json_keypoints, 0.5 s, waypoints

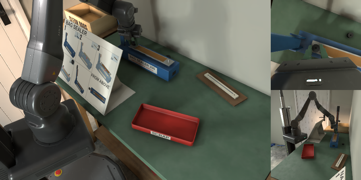R 570 286 104, 25 22 -94, 65 -76 0, 26. Base. Camera 144 -604 736, 29 64 -71, 87 -48 -7
{"arm": {"points": [539.7, 259.5, 216.7, 555.1, 303.7, 103.8, 585.5, 268.6, 103.8]}, "base": [0.0, 0.0, 0.000]}

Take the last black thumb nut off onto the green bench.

{"arm": {"points": [574.4, 245.4, 218.1, 551.4, 284.8, 105.3, 591.8, 287.7, 105.3]}, "base": [-0.1, 0.1, 0.000]}
